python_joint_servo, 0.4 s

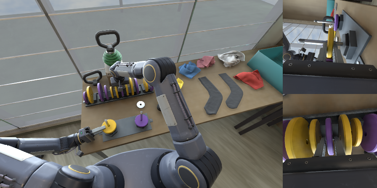R joints -25 67 -1 63 -30 48 37, 617 42 93, 24 2 -97, -9 100 0, 22. L joints 60 64 13 112 47 65 -83, 338 165 68, 26 -96 0, 0 0 -100, 14. Torso joints 531. Base. Camera 47 -10 756, 59 -10 -80, -16 -99 0
right.servo_j([-0.430, 1.177, -0.013, 1.098, -0.523, 0.840, 0.643])
right.gripper.move(0.022)
left.servo_j([1.051, 1.123, 0.230, 1.950, 0.815, 1.129, -1.456])
left.gripper.move(0.014)
torso.move(0.531)
base.move(0.000, 0.000, 0.000)

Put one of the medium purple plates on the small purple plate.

right.servo_j([-0.431, 1.178, -0.013, 1.097, -0.523, 0.842, 0.642])
right.gripper.move(0.001)
left.servo_j([1.050, 1.125, 0.230, 1.952, 0.816, 1.127, -1.458])
left.gripper.move(0.050)
